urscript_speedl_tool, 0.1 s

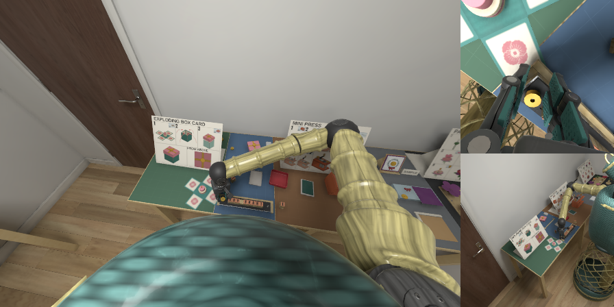R -46 774 335, 0 100 -1, 94 0 35, 31. Base. Camera 819, 0 78 62, 100 0 0

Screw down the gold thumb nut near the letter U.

speedl(in_tool([-0.004, -0.035, -0.002, 0.01, -0.01, -1.75]), a=5)
rq_move(172)
set_base([0.000, 0.000, 0.00])
